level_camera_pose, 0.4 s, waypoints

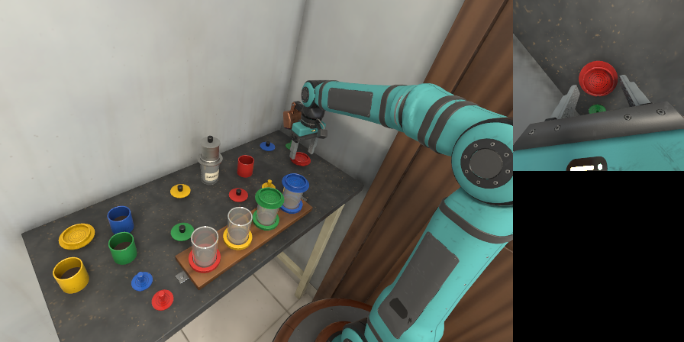R 232 574 824, 0 100 0, -86 0 -51, 74. Camera 613, 7 63 77, 99 -12 0
R558643456500600500414500449074

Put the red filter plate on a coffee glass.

R558647456500600500414500449074
